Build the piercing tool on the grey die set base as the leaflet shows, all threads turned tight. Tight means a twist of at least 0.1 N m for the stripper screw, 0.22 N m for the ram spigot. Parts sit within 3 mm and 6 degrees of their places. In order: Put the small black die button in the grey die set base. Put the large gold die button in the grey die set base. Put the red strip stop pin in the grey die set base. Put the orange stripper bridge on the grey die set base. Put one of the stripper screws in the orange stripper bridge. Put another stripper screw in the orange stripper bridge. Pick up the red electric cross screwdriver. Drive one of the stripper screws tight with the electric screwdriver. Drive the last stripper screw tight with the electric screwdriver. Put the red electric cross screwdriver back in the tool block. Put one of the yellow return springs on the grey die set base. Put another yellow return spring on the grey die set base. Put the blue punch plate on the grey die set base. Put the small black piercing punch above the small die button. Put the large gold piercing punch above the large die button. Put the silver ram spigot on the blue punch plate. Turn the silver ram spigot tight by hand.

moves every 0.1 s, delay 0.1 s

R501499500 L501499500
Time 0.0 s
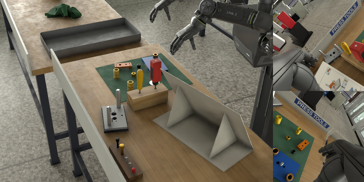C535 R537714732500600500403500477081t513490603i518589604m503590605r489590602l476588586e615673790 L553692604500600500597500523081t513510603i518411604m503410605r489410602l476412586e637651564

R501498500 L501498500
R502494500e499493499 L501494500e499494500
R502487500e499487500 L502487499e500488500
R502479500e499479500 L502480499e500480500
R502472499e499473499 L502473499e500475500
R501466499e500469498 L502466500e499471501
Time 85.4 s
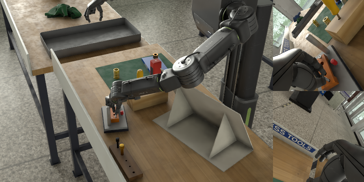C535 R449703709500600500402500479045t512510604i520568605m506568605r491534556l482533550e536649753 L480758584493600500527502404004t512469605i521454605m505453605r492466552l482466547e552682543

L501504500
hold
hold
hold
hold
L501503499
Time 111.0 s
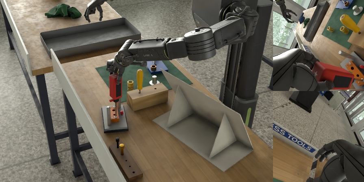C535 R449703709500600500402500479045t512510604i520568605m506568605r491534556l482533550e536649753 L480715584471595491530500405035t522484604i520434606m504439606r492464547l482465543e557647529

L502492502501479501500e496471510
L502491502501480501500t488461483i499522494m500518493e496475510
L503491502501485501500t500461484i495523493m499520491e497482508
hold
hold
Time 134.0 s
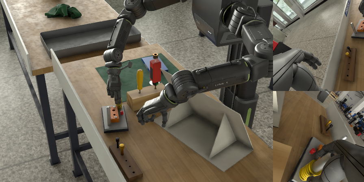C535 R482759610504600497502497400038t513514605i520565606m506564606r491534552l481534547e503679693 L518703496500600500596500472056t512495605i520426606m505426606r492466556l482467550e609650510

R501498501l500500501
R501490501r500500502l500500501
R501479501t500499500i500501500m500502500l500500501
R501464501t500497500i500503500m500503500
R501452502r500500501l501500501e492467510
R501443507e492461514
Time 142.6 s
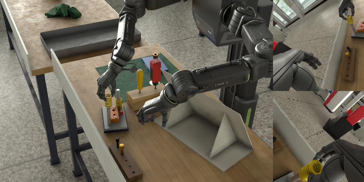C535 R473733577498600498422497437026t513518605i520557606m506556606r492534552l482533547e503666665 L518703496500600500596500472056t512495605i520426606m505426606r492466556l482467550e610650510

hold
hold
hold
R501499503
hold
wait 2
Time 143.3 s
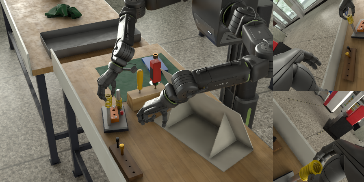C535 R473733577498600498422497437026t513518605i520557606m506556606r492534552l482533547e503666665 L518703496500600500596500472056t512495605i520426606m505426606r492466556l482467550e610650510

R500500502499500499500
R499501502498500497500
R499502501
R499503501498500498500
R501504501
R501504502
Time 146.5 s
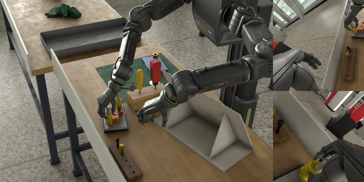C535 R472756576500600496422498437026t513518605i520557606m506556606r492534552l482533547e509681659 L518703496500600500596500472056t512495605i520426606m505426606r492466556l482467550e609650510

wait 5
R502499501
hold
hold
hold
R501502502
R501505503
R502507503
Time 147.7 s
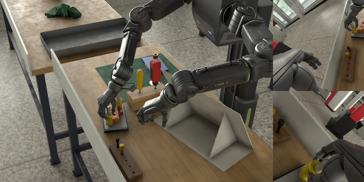C535 R472757576500600496422498437026t512518605i520556606m506556605r492534552l482533547e510681659 L518703496500600500596500472056t512495605i520426606m505426606r492466556l482467550e609650510

R501507503t501505499i500497499l500501499
Rt500502500i500499500m500499500l500500499
R501502502t500499500i500501500m500501500l500500501
Rt500499500i500501500m500502500l500499501
Rt500498500i500502500m500502500
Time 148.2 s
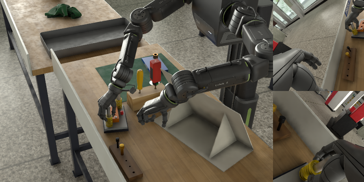C535 R472759576500600496422498437028t513517605i521557606m506557606r492534551l482533546e510683658 L518703496500600500596500472056t512495605i520426606m505426606r492466556l482467550e609650510

Rt500497500i500503500m500503500
Rt500495500i499507500m500506500r500500501
Rt500498500r500500502l501500501
Rt500500499i500503499
Rr500500502l501500501
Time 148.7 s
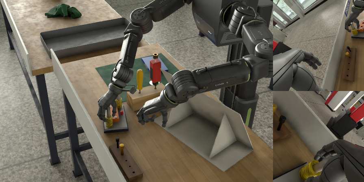C535 R472759576500600496422498437038t512513605i520564606m506563606r492534552l482533547e510683658 L518703496500600500596500472056t512495605i520426606m505426606r492466556l482467550e609650510

R501497502i500501500m500502500r500500502l500500501
R501489502t500494500i500507500m500507500l500500501
R501477502t500488501i500512500m500512500l500500501
R501460501t500485500i500514499m499514499r500500501l500500501e486475506
R501447502501499500500i500510500
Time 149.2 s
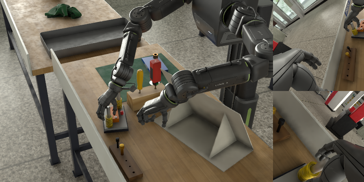C535 R473756576500600496422498437055t512506605i520573606m506573606r492534555l482532549e509681659 L518703496500600500596500472056t512495605i520426606m505426606r492466556l482467550e609650510

R504440508501496500500m500505500
R508439517501492499500
R513451528501485499500
R517465538501479498500
R520477545502475498500e488474549
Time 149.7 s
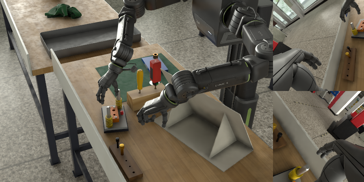C535 R475735581500600497429498430070t512498604i520581606m506581606r492534556l482532550e502668669 L518703496500600500596500472056t512495605i520426606m505426606r492466556l482467550e610650510

R521483547502474498500
R522486548502474498500
R522486547502474498500
R522486548502473499500
R522486548502473499500
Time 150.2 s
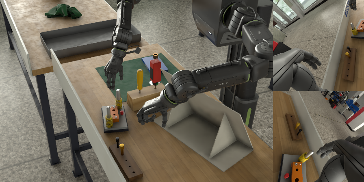C535 R482729597502600500453501412070t512498604i520581606m506581606r492534556l482532550e499659689 L518703496500600500596500472056t512495605i520426606m505426606r492466556l482467550e610650510

R522487548503473499500
R522487547503473499500
R521487547503473499500
R522487547502473499500
R522487548502473499500
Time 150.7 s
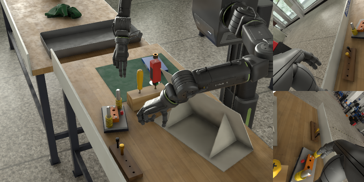C535 R490723617502600505491505401070t512498604i520581606m506581606r492534556l482532550e501653706 L518703496500600500596500472056t512495605i520426606m505426606r492466556l482467550e609650510

R522488548502473500500e514497537 Le498500500
R522492548502473500500
R522498547502473500500
R522506547503473500500
R522514547503474500500
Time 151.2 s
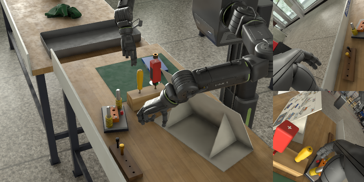C535 R499720636499600507527508404070t512498604i520581606m506581606r492534556l482532550e507652722 L518703496500600500596500472056t512495605i520426606m505426606r492466556l482467550e609651510

R521519548502474500500
R522521548502473501500
R522522548502473501500
R522523548502473501500e516505521
R522523548502474501500
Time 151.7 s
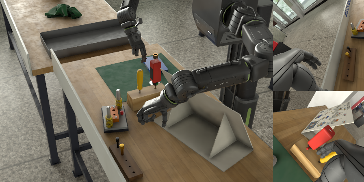C535 R507727654494599509559511420070t512498604i520581606m506581606r492534556l482532550e513656733 L518703496500600500596500472056t512495605i520426606m505426606r492466556l482467550e609651510

R522523548502473501500
R522523548502473502500
R522523548502473502500
R522522548502474502500
R522522548501474502500
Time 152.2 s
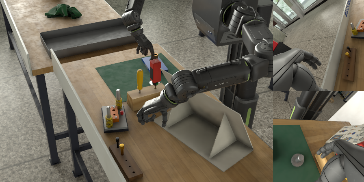C535 R515736672488599508583514446070t512498604i520581606m506581606r492534556l482532550e521658741 L518703496500600500596500472056t512495605i520426606m505426606r492466556l482467550e609650510

R522522547501474502500
R522522547501474502500
R522522547501474502500
R522522547501474502500
R522522548501473502500
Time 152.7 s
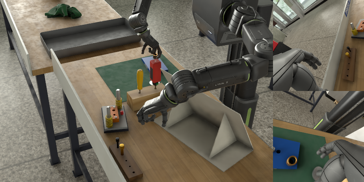C535 R523745691483599504596517479070t512498604i520581606m506581606r492534556l482532550e530660749 L518703496500600500596500472056t512495605i520426606m505426606r492466556l482467550e609650510

R522522548501474502500
R522521547500474502500
R521522545500475502500
R519523541500477502500
R517524536500480502500
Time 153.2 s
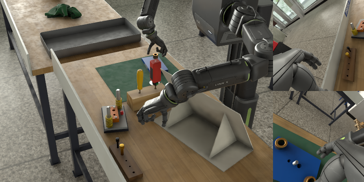C535 R531754709480598497597520513070t512498604i520581606m506581606r492534556l482532550e540660755 L518703496500600500596500472056t512495605i520426606m505426606r492466556l482467550e609650510

R512524526500485501500
R508523517500491501500
R504517509
hold
hold
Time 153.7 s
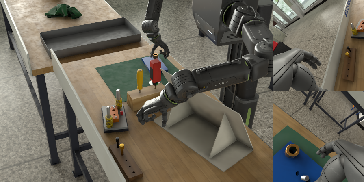C535 R534762717480598493593521529070t512498604i520581606m506581606r492534556l482532550e542661756 L518703496500600500596500472056t512495605i520426606m505426606r492466556l482467550e609650510

hold
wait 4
R500500499
hold
hold
hold
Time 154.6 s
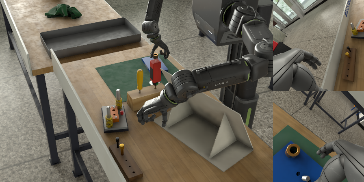C535 R534763717480598494593521529070t512498604i520581606m506581606r492534556l482532550e542661756 L518703496500600500596500472056t512495605i520426606m505426606r492466556l482467550e609650510

R501507500
R501513500500499500500
R501517500
R501517500
R501516500
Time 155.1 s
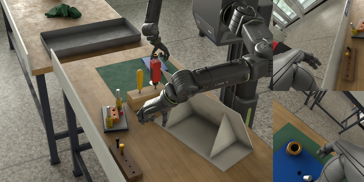C535 R534767717480598493593521530070t512498604i520581606m506581606r492534556l482532550e540663755 L518703496500600500596500472056t512495605i520426606m505426606r492466556l482467550e609650510

R501514501
R501510501
hold
hold
Rt500504501i500499500m500498500
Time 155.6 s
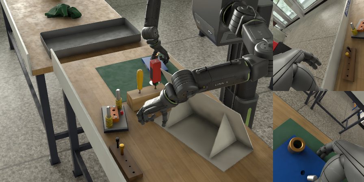C535 R534771717480598493593521530070t512498604i520581606m506581606r492534556l482532550e536665752 L518703496500600500596500472056t512495605i520426606m505426606r492466556l482467550e609650510

Rt500507501i500496500m500496500
Rt500506500m500496500
Ri500497500m500495500
Rt500503500i500497500m500495500
Rt500504500i500497500m500495500
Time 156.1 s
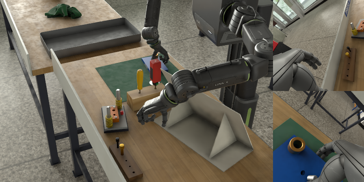C535 R534771717480598493593521530059t513505604i520577606m506575606r492534556l482532550e536665752 L518703496500600500596500472056t512495605i520426606m505426606r492466556l482467550e609650510

Rt500504500i500497500m500495500
Rt500500499i500496500m500500499
Rt500498500
Rt500504500i499500500m500498500
Rt501514500i499495500m500493500r500500498l500501499
Rt501523498i499490500m500488499l501500498
Rt501524496i499488499m499487497r500500497l501500498
R501497500t501524496i499487499m499486497l501500498
R501495500r500500498l501500498
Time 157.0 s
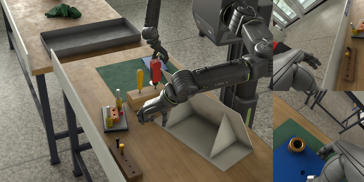C535 R534771717480598493593521530051t513509605i520573606m506573605r492534553l482533548e536665752 L518703496500600500596500472056t512495605i520426606m505426606r492466556l482467550e609650510

R501494500r500500498l500500498
R501492500r500500498l500500498
R502486500
R502480500r500500498l500501498
R502477500
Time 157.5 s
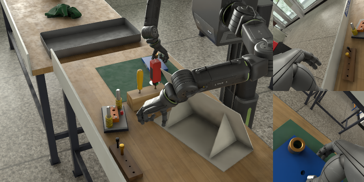C535 R534770717480598493593521530051t512509605i519573605m505572605r492534550l482533545e537665753 L517703496501600500596500472056t512495605i520426606m505426606r492466556l482467550e609650510

R501478500
R501481500r500501498l500501499
hold
hold
hold
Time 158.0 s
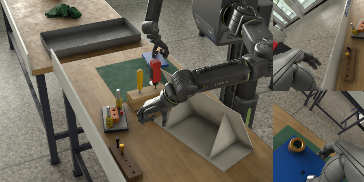C535 R534762717480598493593521530051t513509605i519573605m505572605r492534548l482534543e542661756 L518703496500600500596500472056t512495605i520426606m505426606r492466556l482467550e609650510

Ri500487499r499501499
hold
R501493499500501501500
R500485497500502501500
R498477492500506501500
